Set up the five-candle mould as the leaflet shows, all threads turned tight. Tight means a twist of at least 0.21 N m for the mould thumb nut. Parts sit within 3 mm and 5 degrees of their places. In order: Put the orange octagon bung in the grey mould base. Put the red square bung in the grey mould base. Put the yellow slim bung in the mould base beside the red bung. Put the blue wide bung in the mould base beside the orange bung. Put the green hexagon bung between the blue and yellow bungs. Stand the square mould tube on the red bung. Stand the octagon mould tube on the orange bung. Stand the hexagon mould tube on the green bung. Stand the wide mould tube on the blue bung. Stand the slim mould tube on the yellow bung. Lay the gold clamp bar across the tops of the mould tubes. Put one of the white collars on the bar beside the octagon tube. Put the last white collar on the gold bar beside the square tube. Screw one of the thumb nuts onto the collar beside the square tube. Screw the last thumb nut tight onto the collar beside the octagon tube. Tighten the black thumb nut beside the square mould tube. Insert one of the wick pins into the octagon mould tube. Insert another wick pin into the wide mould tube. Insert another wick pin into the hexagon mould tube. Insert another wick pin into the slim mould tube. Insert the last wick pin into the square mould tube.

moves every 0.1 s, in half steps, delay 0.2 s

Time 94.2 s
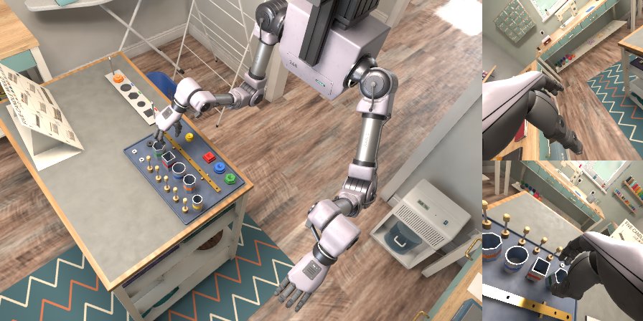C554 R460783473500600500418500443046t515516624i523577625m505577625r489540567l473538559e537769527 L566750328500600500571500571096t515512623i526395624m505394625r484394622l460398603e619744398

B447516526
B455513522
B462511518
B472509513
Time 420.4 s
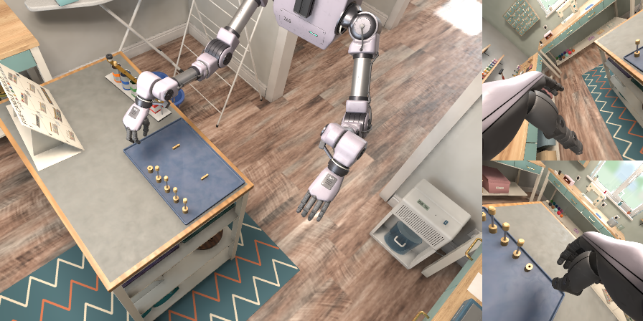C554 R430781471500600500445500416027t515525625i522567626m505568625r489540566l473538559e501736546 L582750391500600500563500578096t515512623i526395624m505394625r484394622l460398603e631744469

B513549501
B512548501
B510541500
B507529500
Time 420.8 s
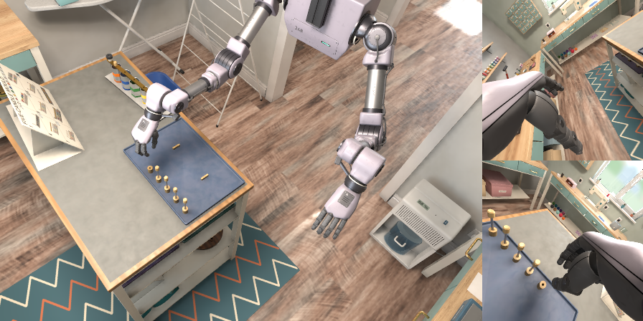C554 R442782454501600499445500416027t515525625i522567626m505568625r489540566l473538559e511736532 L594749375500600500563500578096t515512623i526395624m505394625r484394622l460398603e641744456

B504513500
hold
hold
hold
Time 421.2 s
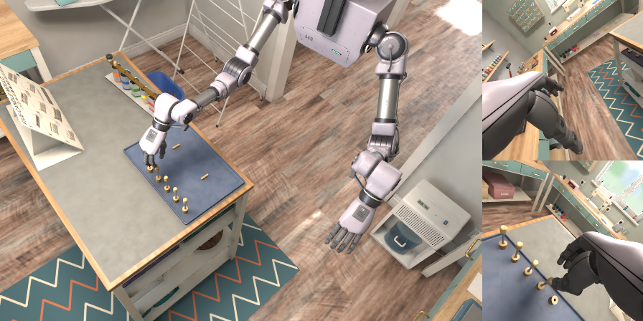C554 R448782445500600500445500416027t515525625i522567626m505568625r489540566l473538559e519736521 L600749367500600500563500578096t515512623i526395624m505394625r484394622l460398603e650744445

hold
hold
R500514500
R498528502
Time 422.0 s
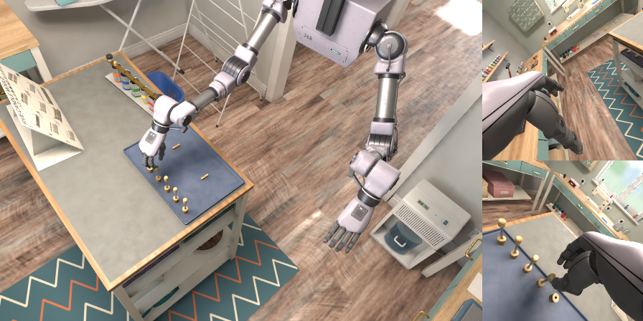C554 R447786446501600500445500416027t515525625i522567626m505568625r489540566l473538559e518736522 L600750367500600500563500578096t515512623i526395624m505394625r484394622l460398603e649744445

R500504500
hold
hold
R498520502
R498538502
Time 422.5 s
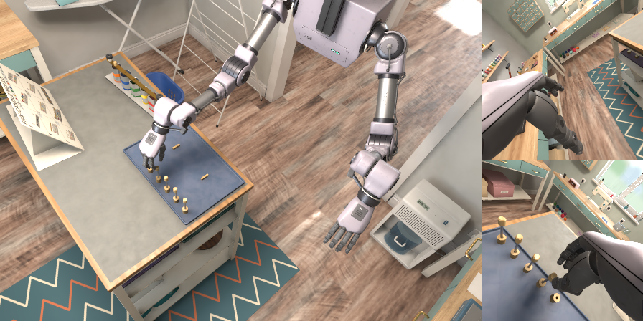C554 R447788446500600500445500416027t515525625i522567626m505568625r489540566l473538559e518735522 L600750367500600500563500578096t515512623i526395624m505394625r484394622l460398603e649744445

R500540502500500502500
R500532500
R500522500
hold
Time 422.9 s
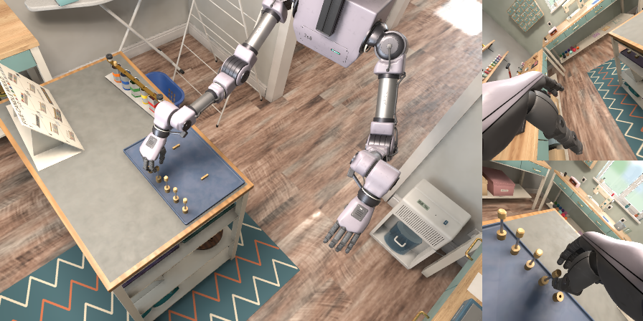C554 R447794447500600500445500416027t515525625i522567626m505568625r489540566l473538559e518735521 L600750367500600500563500578096t515512623i526395624m505394625r484394622l460398603e649744445

hold
Rt500504500i500497500m500498500
Rt500507500i499494500m500495500
Ri499494500m500495500
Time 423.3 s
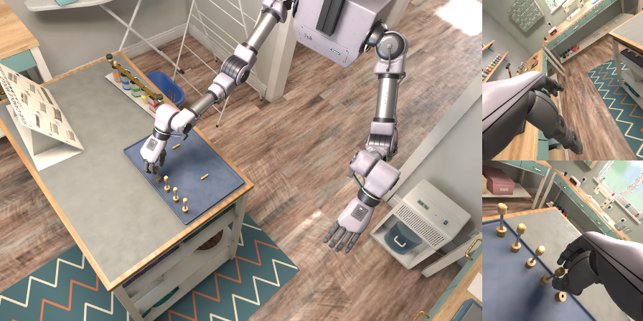C554 R447796447500600500445500416027t515526625i522567626m505568625r489540566l473538559e518734521 L600750367500600500563500578096t515512623i526395624m505394625r484394622l460398603e649744445

Rt500506500i499494500m500495500
Rt500506500i499494500m500495500
Rt500506500i499493500m500495500
Rt500501499i500498499m500495500
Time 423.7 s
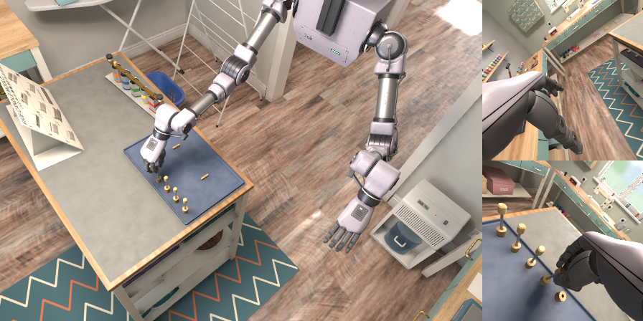C554 R447796447500600500445500416013t515533625i522560626m505562625r489540566l473538559e518734521 L600750367500600500563500578096t515512623i526395624m505394625r484394622l460398603e649744445

Rt500506498i500495498m500498499
Rt501513496i499493498m500497498r500500499l500500499
Rt502519494i499491497m500495497r500500497l500500497
Rt502516495
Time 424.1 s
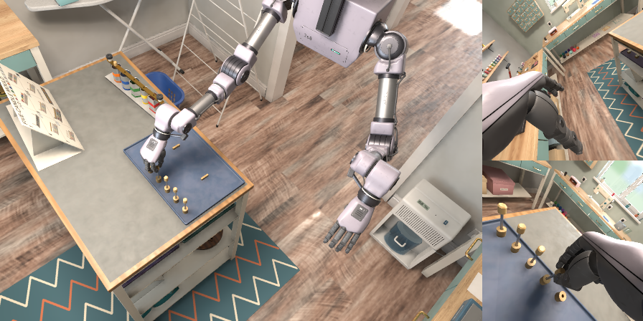C554 R447796447500600500445500416009t515534625i521558626m505558626r489540566l473538559e518734521 L600750367500600500563500578096t515512623i526395624m505394625r484394622l460398603e649744445

Rr500500497l500500498
Rr500500497l500500498
Rl500500498
Rr500500497l500500498
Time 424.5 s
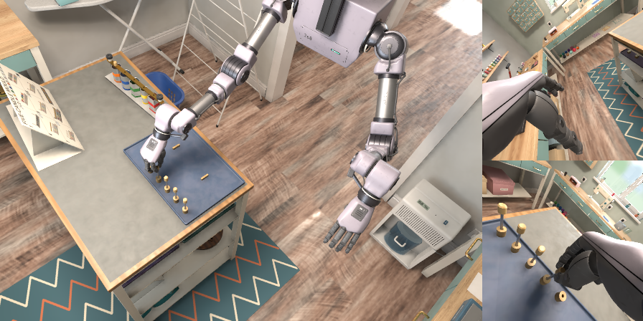C554 R447796447500600500445500416008t515535625i521558626m505558625r489540561l473538556e518734521 L600750367500600500563500578096t515512623i526395624m505394625r484394622l460398603e649744445

R500496500t502516495m500494497l500501498
R500480500i499490497r500501497l500501498
R500460500l500501498
R500444500t502517494
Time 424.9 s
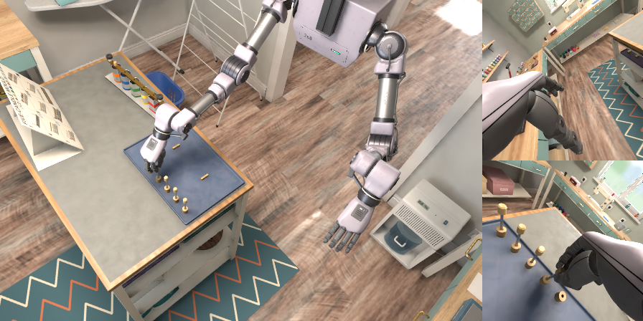C554 R447796447500600500445500416008t515535625i521558626m505558625r489540558l473538553e518734521 L600750367500600500563500578096t515512623i526395624m505394625r484394622l460398603e649744445

R500432500r500501499l500501499
R500416498i499490496m500493497l500501499
R498402502t503518494i499489496r500501499
R491400516t503519493m500492496
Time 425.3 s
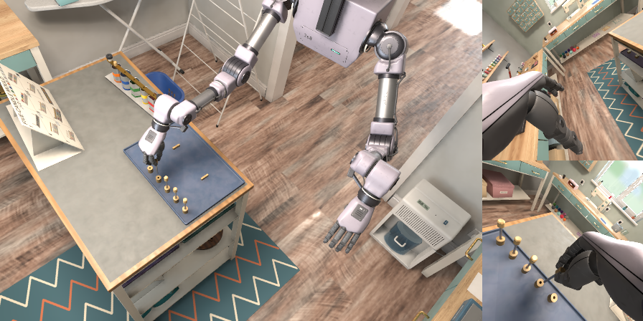C554 R447783447499600500445499416007t515536625i521558626m505559625r488542556l472540551e519736522 L600750367500600500563500578096t515512623i526395624m505394625r484394622l460398603e649744445

R483412539502502498500
R472444567502504498500
R461476587
R457498597502504498500
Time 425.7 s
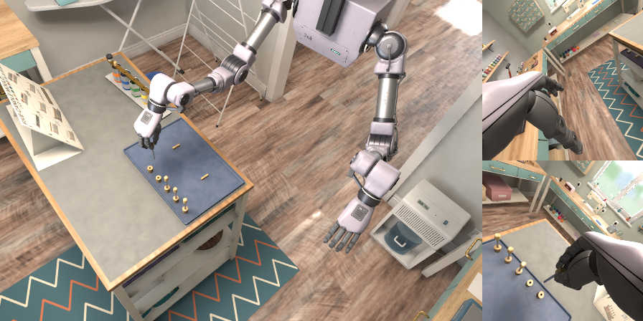C554 R445762452500600500444500417007t515536625i521558626m505558625r488542556l472540551e516735523 L600750367500600500563500578096t515512623i526395624m505394625r484394622l460398603e649744445

R455500600
R457500597500504500500
R457500601500504500500
R459502597500504498500
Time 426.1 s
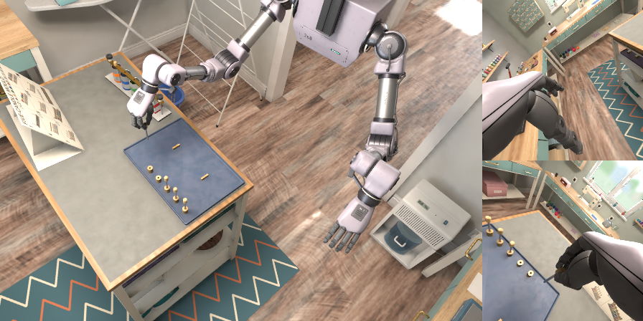C554 R435761474500600501442501419007t515536625i521558626m505558625r488542556l472540551e509740537 L600750367500600500563500578096t515512623i526395624m505394625r484394622l460398603e649744445

R457500595500504498500
R455500600502504498500
R457500599502504500500
R459500595500504500500
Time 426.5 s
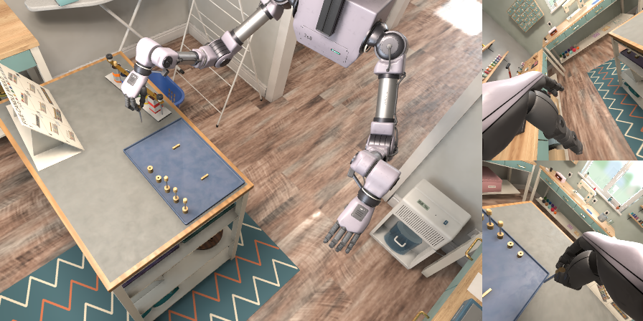C554 R426761495501600500439501420007t515536625i521558626m505558625r488542556l472540551e501743556 L600750367500600500563500578096t515512623i526395624m505394625r484394622l460398603e649744445

R457500597500504500500
R457500597500506500500
R457500597
R459500595500504498500i499488496
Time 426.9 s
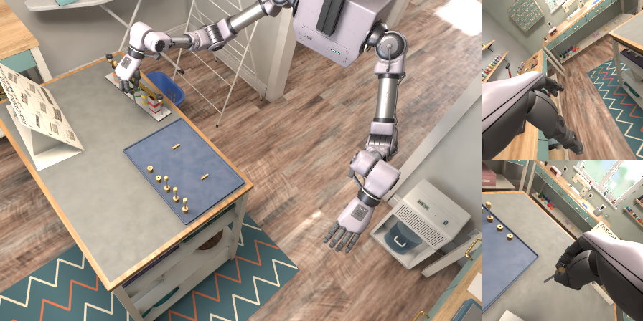C554 R416761517501600501437501422007t515536625i521558626m505558625r488542556l472540551e495739576 L600750367500600500563500578096t515512623i526395624m505394625r484394622l460398603e649744445

R457500599500504498500
R457500597500504500500
R459500593502504500500
R467500577502504500500
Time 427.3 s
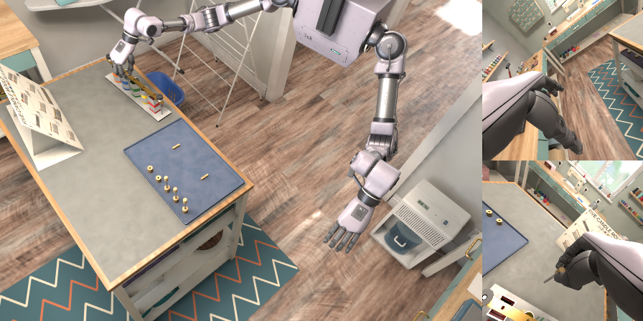C554 R407761539502600501435502424007t515536625i521558626m505558625r488542556l472540551e491731594 L600750367500600500563500578096t515512623i526395624m505394625r484394622l460398603e649744445

R476498557
R487500532
hold
R500500500
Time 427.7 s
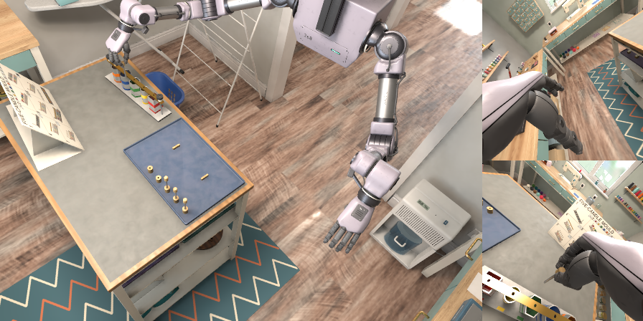C554 R401761554502600502433503426007t515536625i521558626m505558625r488542556l472540551e489723604 L600750367500600500563500578096t515512623i526395624m505394625r484394622l460398603e649744445

hold
R500500500 B499499500
B495492500
B486479500
B478467500
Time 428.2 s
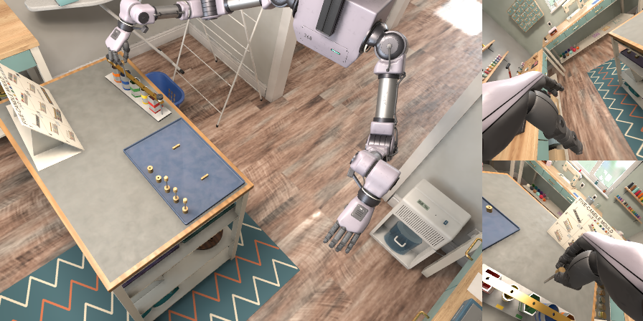C554 R400761554502600502433503426007t515536625i521558626m505558625r488542556l472540551e489723604 L600750367500600500563500578096t515512623i526395624m505394625r484394622l460398603e649744445

B474462500
B475463500
B482472500
B491485500
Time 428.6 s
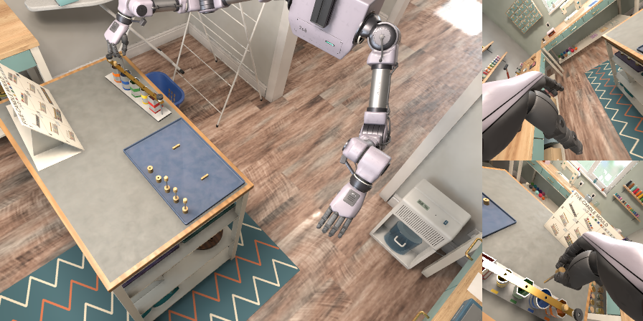C554 R396761569502600502433503426007t515536625i521558626m505558625r488542556l472540551e484723618 L595750382500600500563500578096t515512623i526395624m505394625r484394622l460398603e645744459

hold
hold
hold
hold
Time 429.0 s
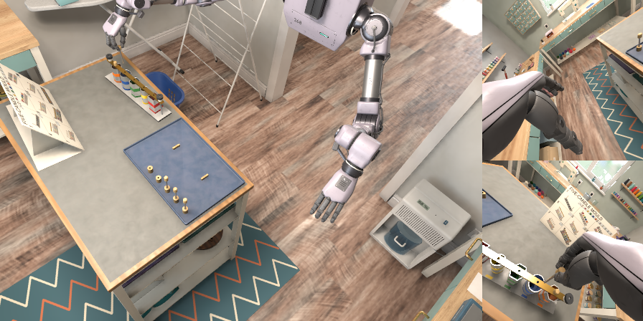C554 R393761578502600502433503426007t515536625i521558626m505558625r488542556l472540551e481723628 L592750391500600500563500578096t515512623i526395624m505394625r484394622l460398603e642744469

hold
R500522500496500498500
R500540502494500498500
R500540502494500498500t503518494i499487495m500493497
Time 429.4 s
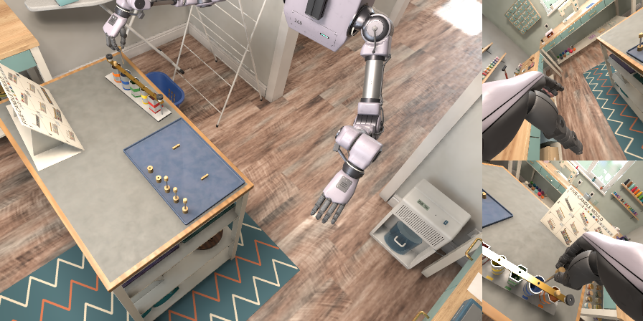C554 R393761577502600502433503426007t515536625i521558626m505558625r488542556l472540551e481723627 L593750390500600500563500578096t515512623i526395624m505394625r484394622l460398603e642744468

R500528500
R500516500498500500500
R500510500498500500500
hold
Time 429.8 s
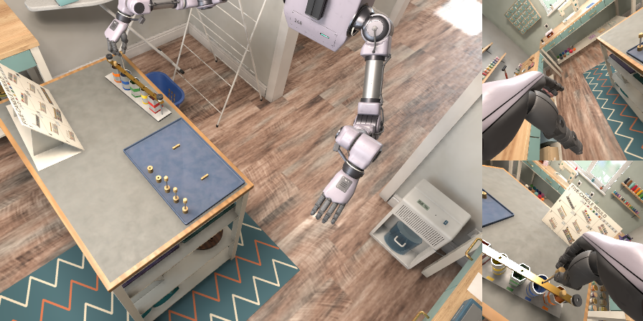C554 R393769577503600498433501426007t515536625i521558626m505558625r488542556l472540551e482725626 L593750390500600500563500578096t515512623i526395624m505394625r484394622l460398603e642744468

hold
hold
R498504500
R498508500502500502500
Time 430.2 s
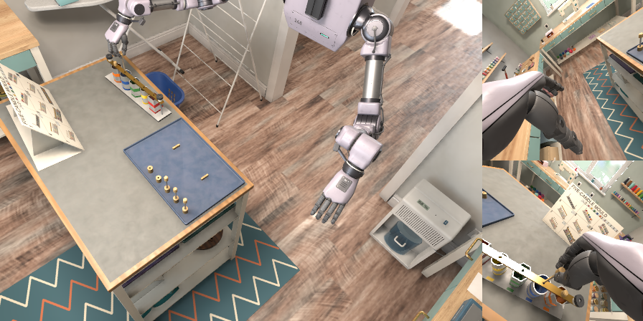C554 R393770577503600497433500426007t515536625i521557626m505558625r488542556l472540551e483725626 L593750390500600500563500578096t515512623i526395624m505394625r484394622l460398603e642744468

R500510500
R502510500500500502500
R500510500
R500510498
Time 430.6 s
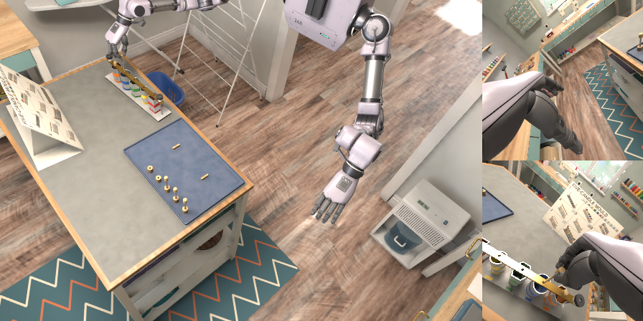C554 R393772577502600498433500426007t515536625i521557626m505558625r488542556l472540551e483726626 L593750390500600500563500578096t515512623i526395624m505394625r484394622l460398603e642744468

R500506498
hold
hold
hold
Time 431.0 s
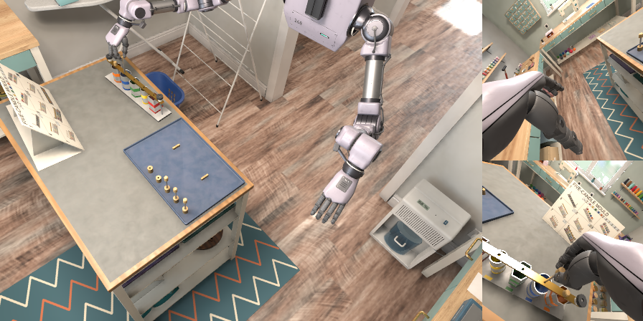C554 R393773577502600498433500426007t515536625i521557626m505558625r488542556l472540551e483727625 L593750390500600500563500578096t515512623i526395624m505394625r484394622l460398603e642744468

R500520500
R500540500
R502548500
R500546500
R498544500
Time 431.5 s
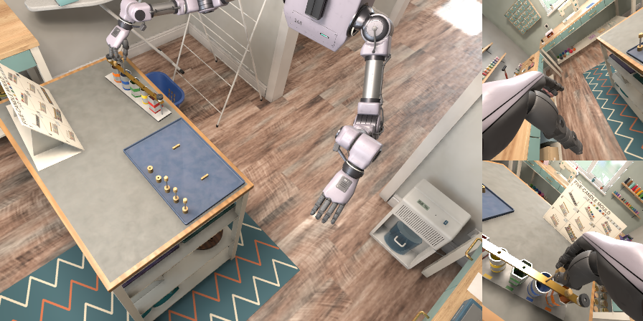C554 R393778577502600498433500426007t515536625i521557626m505558625r488542556l472540551e484729624 L593750390500600500563500578096t515512623i526395624m505394625r484394622l460398603e642744468

R500544500
R500534500
R500524500
R500518500
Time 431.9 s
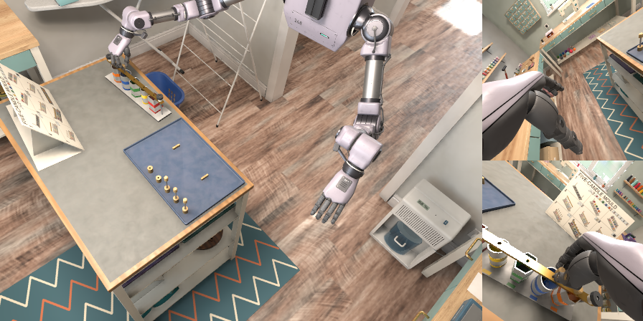C554 R393788577502600497433499426007t515536625i521557626m505558625r488542556l472540551e485732619 L593750390500600500563500578096t515512623i526395624m505394625r484394622l460398603e642744468

R500516500
R500510500
hold
hold
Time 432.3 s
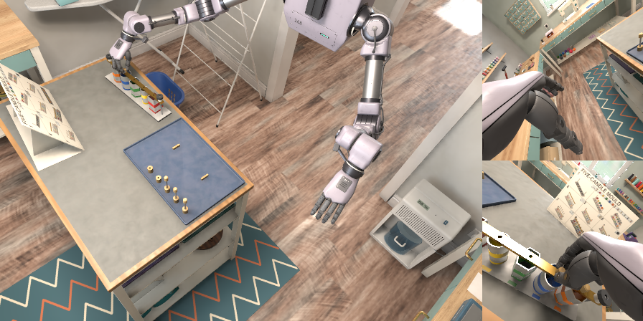C554 R393792577502600498433500426007t515536625i521557626m505558625r488542556l472540551e485733617 L593750390500600500563500578096t515512623i526395624m505394625r484394622l460398603e642744468

Rt502514495i499490496m500495498
R500500500t501505499i500497499m500498500
Rt500499500i500501500m500501500
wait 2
Rt500499500i500501500m500501500
Rt500497500i500503500m500503500
Rt500494499i501508499m500508500r500499503l500499502
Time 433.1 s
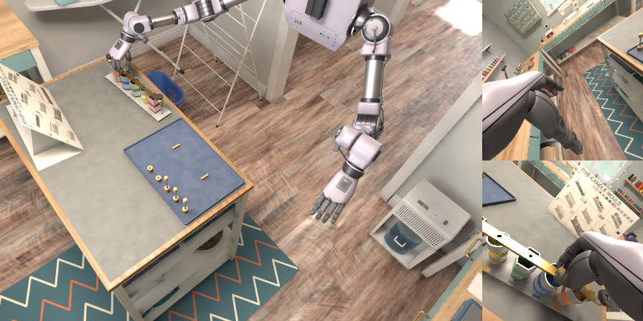C554 R393793577502600498433500426011t515533625i521559626m505560625r488542556l472540551e485733617 L593750390500600500563500578096t515512623i526395624m505394625r484394622l460398603e642744468

Rt500493499i501508499m500508500r500498506l501498505
Rt500496499i500505499m500505500r500498506l501498506
R500482500t500498500i500501500m500501500r500499506l500499505
R500458500m500499500r500500504l500500503
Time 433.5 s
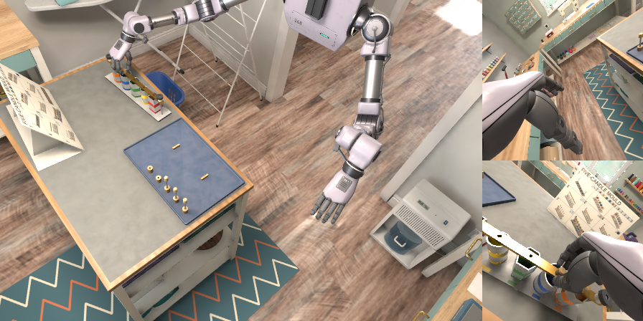C554 R393793577502600498433500426023t515528624i522566625m505567625r488541559l473539553e485733617 L593750390500600500563500578096t515512623i526395624m505394625r484394622l460398603e642744468

R509450480r500500503l500500502
R522458449500498500500i500501500m500501500
R533474425m500501500l500500501
R539490413500496500500
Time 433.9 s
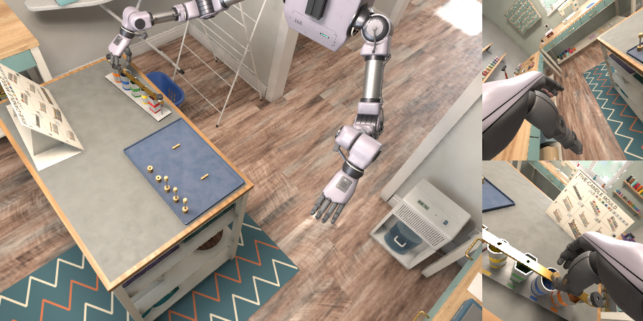C554 R394785576502600498433499426026t515526624i522567625m505567625r489540565l473538558e485732620 L592750390500600500563500578096t515512623i526395624m505394625r484394622l460398603e642744468

R543500405500496500500
R541500405500496500500
R541500405502496500500
R543500405502496500500
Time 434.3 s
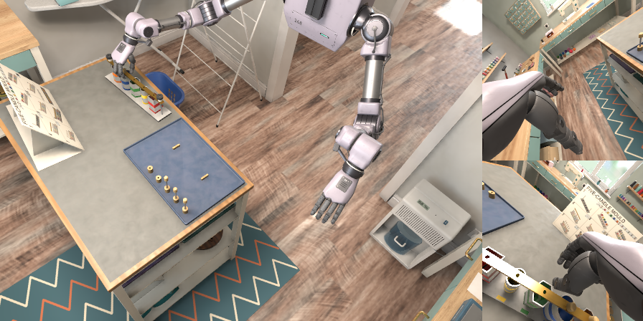C554 R402782557501600498435499424027t515526624i522568625m505568625r489540566l473538559e488738614 L593750390500600500563500578096t515512623i526395624m505394625r484394622l460398603e642744468

R543500407500496500500
R543500405500496500500
R543500403500496500500
R541500407500496502500
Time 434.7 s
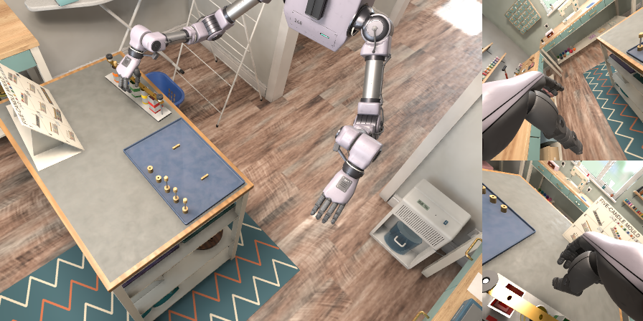C554 R411782536501600499437500422027t515526624i522568625m505568625r489540566l473538559e493745599 L593750390500600500563500578096t515512623i526395624m505394625r484394622l460398603e642744468

R541500405500496502500
R543500405500496500500
R543500405500496500500
R541500407502496502500
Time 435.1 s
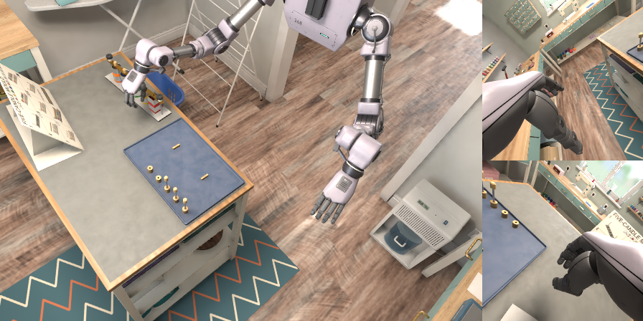C554 R421782515501600499439500421027t515526624i522568625m505568625r489540566l473538559e499748581 L593750390500600500563500578096t515512623i526395624m505394625r484394622l460398603e642744468

R541500407502496502500
R541500407500496500500
R543500405500496500500
R543500407500496502500
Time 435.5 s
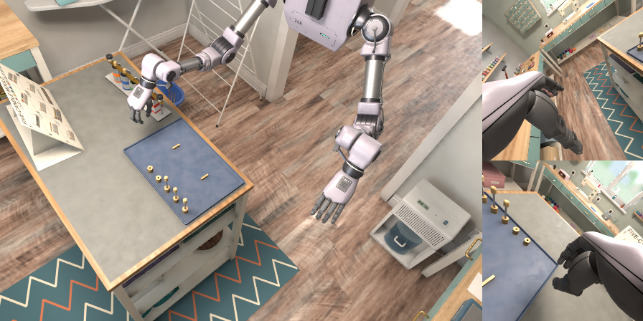C554 R430782494500600500442500419027t515526624i522568625m505568625r489540566l473538559e506746563 L593750390500600500563500578096t515512623i526395624m505394625r484394622l460398603e642744468

R537500419
R528500437500498500500
R515498465500498500500
R506500488
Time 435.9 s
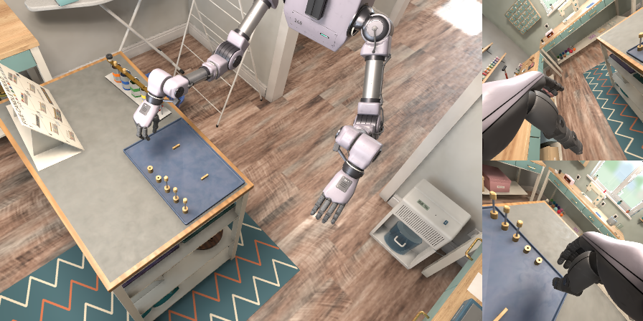C554 R439782474500600500444500417027t515526624i522568625m505568625r489540566l473538559e511739548 L593750390500600500563500578096t515512623i526395624m505394625r484394622l460398603e642744468

hold
hold
hold
B503505500
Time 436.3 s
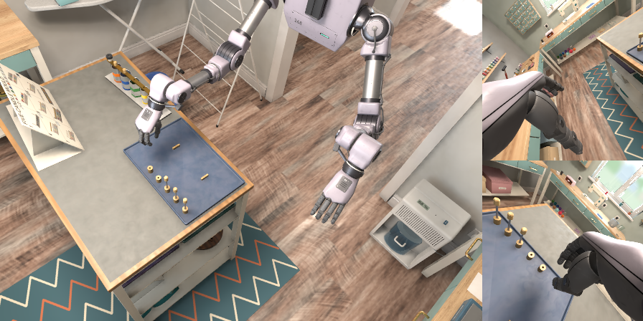C554 R441782470500600500445500417027t515526624i522568625m505568625r489540566l473538559e512737545 L593750390500600500563500578096t515512623i526395624m505394625r484394622l460398603e642744468

B508516500
B515530500
B521542500
B524547500
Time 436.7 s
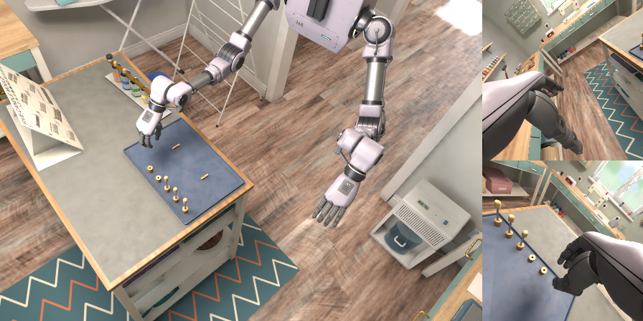C554 R443782466500600500445500417027t515526624i522568625m505568625r489540566l473538559e513737542 L594750386500600500563500578096t515512623i526395624m505394625r484394622l460398603e643744465

B524548501
B522546501
B518537500
B512524500
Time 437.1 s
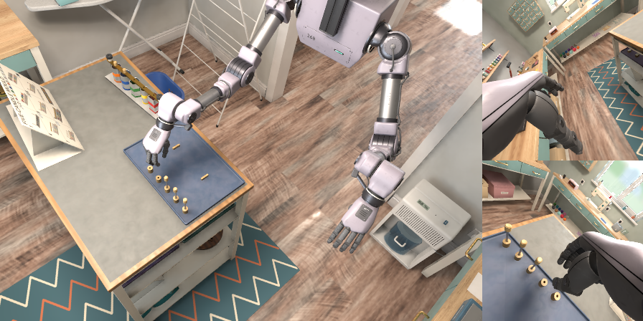C554 R453782444500600500445500417027t515526624i522568625m505568625r489540566l473538559e523737522 L605750364500600500563500578096t515512623i526395624m505394625r484394622l460398603e652744445

B505510500
hold
hold
hold
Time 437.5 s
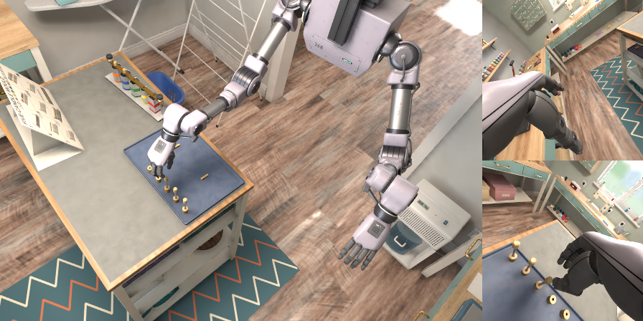C554 R457782434500600500445500417027t515526624i522568625m505568625r489540566l473538559e528737510 L609749355500600500563500578096t515512623i526395624m505394625r484394622l460398603e658744433

hold
hold
R500514500
R500528500
R500526500
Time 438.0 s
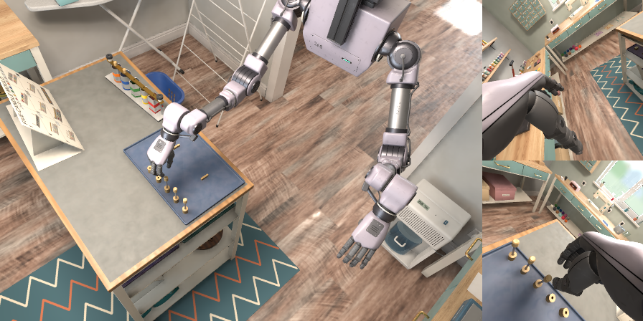C554 R457782435500600500445500417027t515526624i522568625m505568625r489540566l473538559e528737511 L609750356500600500563500578096t515512623i526395624m505394625r484394622l460398603e658744434

R500516500
R500510500
R500508500
hold
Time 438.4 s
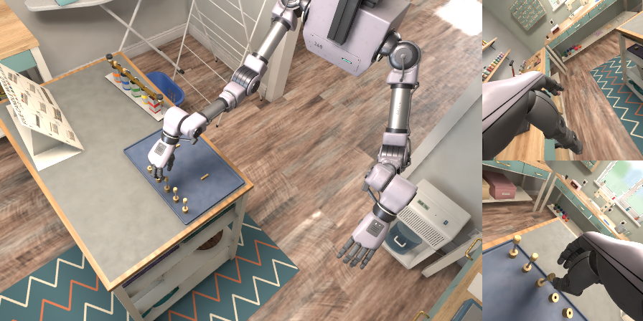C554 R457787435500600500445500417027t515526624i522568625m505568625r489540566l473538559e528737511 L609750356500600500563500578096t515512623i526395624m505394625r484394622l460398603e658744434

hold
hold
R502518500
R502536502
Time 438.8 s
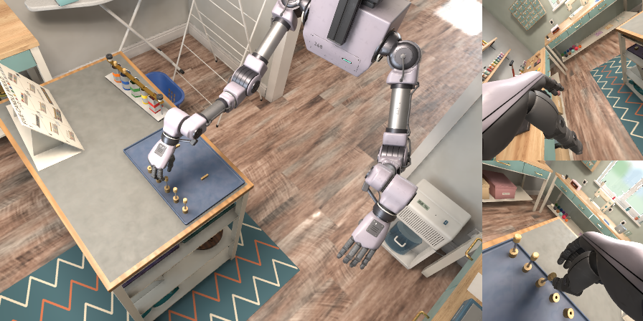C554 R457788435500600500445500417027t515526624i522568625m505568625r489540566l473538559e528737511 L609750356500600500563500578096t515512623i526395624m505394625r484394622l460398603e658744434

R502540502
R498532500
R498518500
R500506500
